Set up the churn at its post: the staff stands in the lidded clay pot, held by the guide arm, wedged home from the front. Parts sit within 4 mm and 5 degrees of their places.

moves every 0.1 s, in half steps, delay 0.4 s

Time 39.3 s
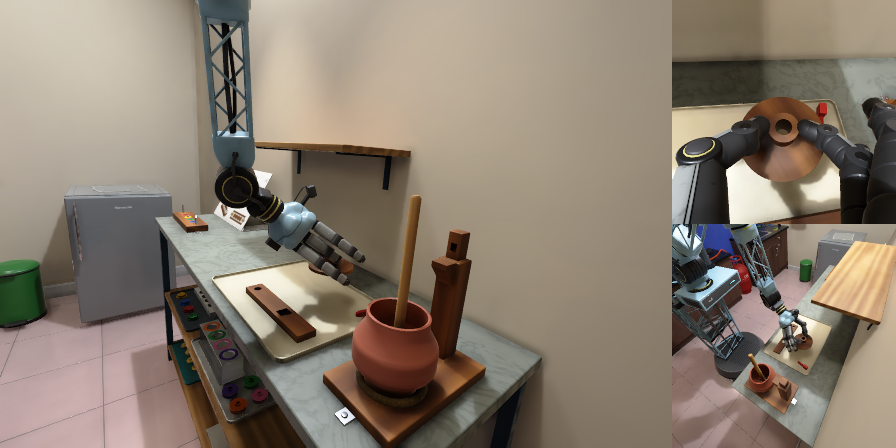C513 R501554420571561535547497412029t500473676i530595676m500524677r470597676e442401365

R511406435498532499500
R511406435498532499500
R512406436500530500500
R513406434499530502500
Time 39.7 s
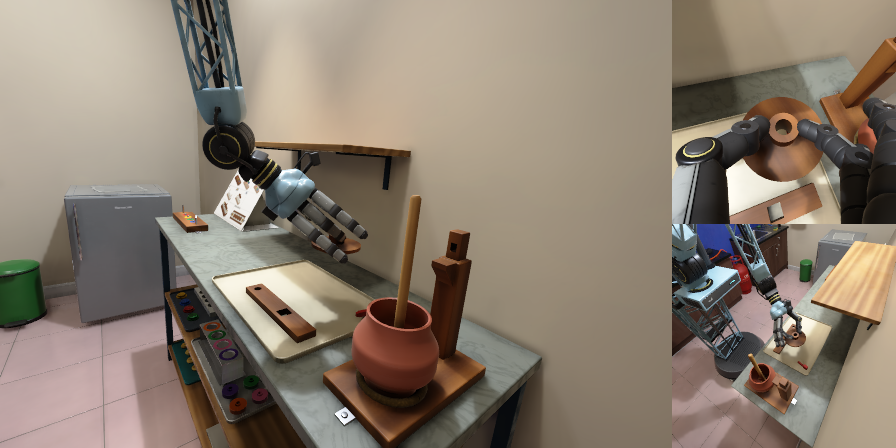C513 R503533405576562519526498403029t500473676i530595676m500524677r470597676e424383353

R513406434499532502500
R512406436500532500500
R511410437498530499500
R511420445498526499500
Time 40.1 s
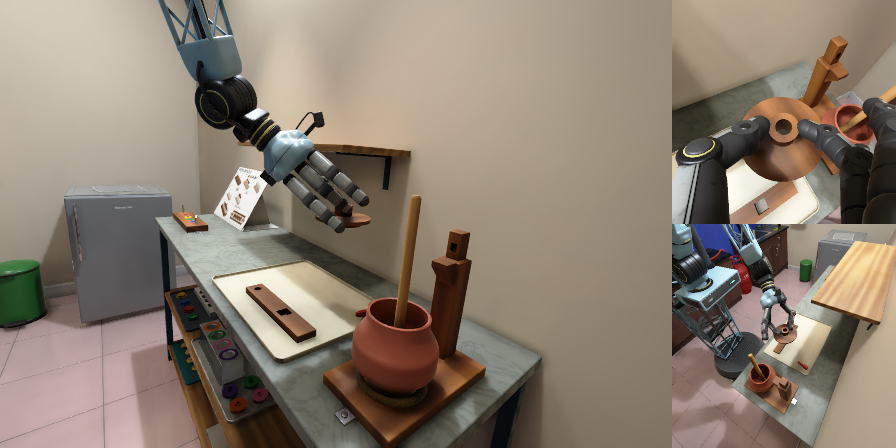C513 R505517393578562505508497400029t500473676i530595676m500524677r470597676e413375344

R509438458497520501500
R506466477499512502500
hold
hold
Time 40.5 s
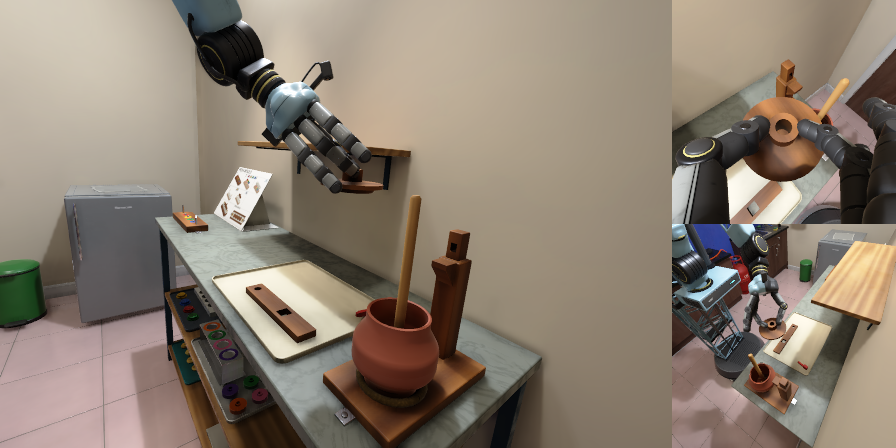C513 R507499380578562489487498401029t500473676i530595676m500524677r470597676e402368332

R500500500
hold
R511500488
R530500470
